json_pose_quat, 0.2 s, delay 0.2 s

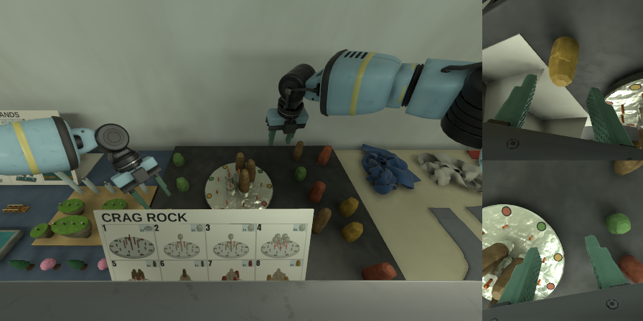R 588 -132 191, 16 2 -99, 13 -99 0, 50. L 407 254 109, -32 -38 -87, 78 -63 -1, 56. Base. Head 0 46. Camera 128 0 567, 70 0 -72, 0 -100 0
{"right": {"position": [0.588, -0.132, 0.191], "rotation": [0.007, -0.995, -0.066, -0.081], "gripper": 0.050}, "left": {"position": [0.407, 0.254, 0.109], "rotation": [0.105, 0.872, 0.417, -0.235], "gripper": 0.056}, "base": [0.000, 0.000, 0.000], "head": [-0.001, 0.801]}

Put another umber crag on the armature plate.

{"right": {"position": [0.646, -0.220, 0.156], "rotation": [0.010, -0.987, -0.055, -0.154]}, "left": {"position": [0.408, 0.255, 0.109]}}
